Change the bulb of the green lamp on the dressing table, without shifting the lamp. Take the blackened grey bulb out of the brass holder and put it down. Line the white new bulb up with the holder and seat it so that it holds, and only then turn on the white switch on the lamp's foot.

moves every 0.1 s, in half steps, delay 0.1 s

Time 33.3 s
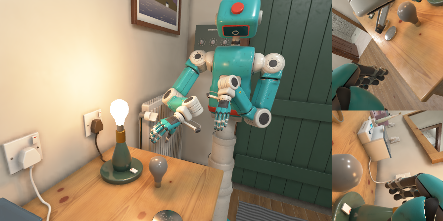C518 R501570395452588496441464428062t510494582i514567583m503566583r492567581l481564570e514551462 L555563419501600500539500592063t510508581i514431582m503430583r492430580l481431568e601562442

Ri500503499
hold
hold
hold
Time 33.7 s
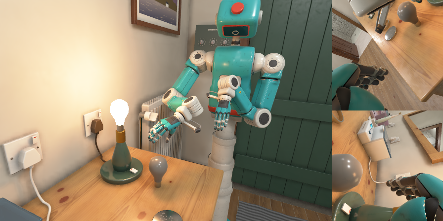C518 R501570395452588496441464428063t510492581i514568582m503569583r492570580l482568568e514551462 L555563419501600500539500592063t510508581i514431582m503430583r492430580l481431568e601562442

Rl500501500
hold
hold
hold
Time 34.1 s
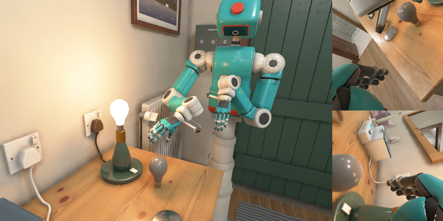C518 R501570395452588496441464428063t510492581i514569582m503569583r492570580l482568568e514551462 L555563419501600500539500592063t510508581i514431582m503430583r492430580l481431568e601562442

hold
hold
hold
hold
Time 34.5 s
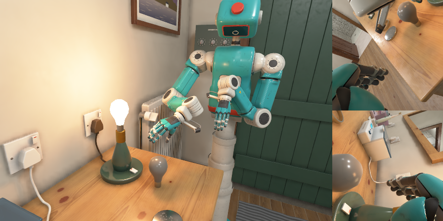C518 R501570395452588496441464428063t510492581i514569582m503569583r492570580l482568568e514551462 L555563419501600500539500592063t510508581i514431582m503430583r492430580l481431568e601562442

done
